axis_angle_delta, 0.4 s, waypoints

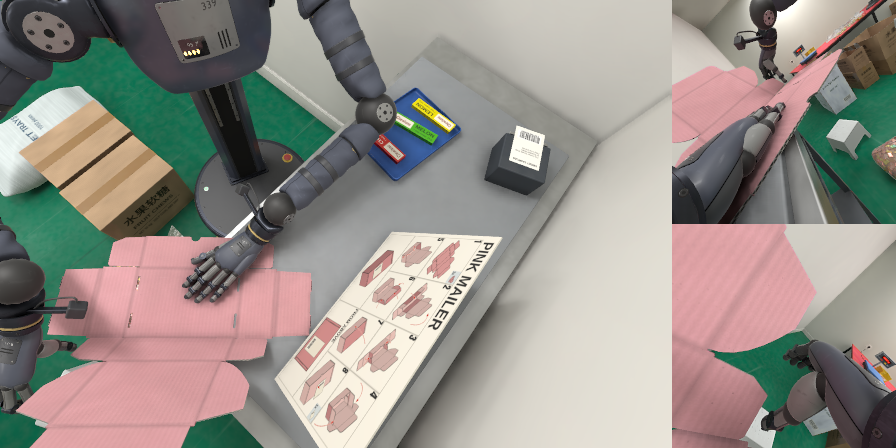R 548 -514 888, 21 -15 -97, 78 -57 26, 90, tips 15 -6 124, 21 99 126, 4 99 125, -12 100 121, -27 98 106. L 469 -167 804, 14 -42 -90, -27 85 -44, 29, tips 56 -104 75, 27 -143 97, 4 -153 102, -18 -144 98, -41 -125 83. Camera 716 -47 1617, -28 21 -94, 44 90 7

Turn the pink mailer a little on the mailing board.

right position: -0.1 1.9 -1.3; rotation: -0.50 0.52 -0.69 0.1; thumb: 0.0 0.0 0.0; index: 0.0 -0.1 0.0; ring: 0.0 0.0 0.0; little: 0.0 0.2 0.0
left position: -0.3 0.4 -0.2; rotation: 0.91 0.41 -0.08 4.2; gripper: 1.2; thumb: -0.1 0.0 0.0; index: 0.0 0.6 0.6; middle: 0.2 1.2 1.1; ring: 0.0 0.4 0.2; little: 0.0 0.0 0.0
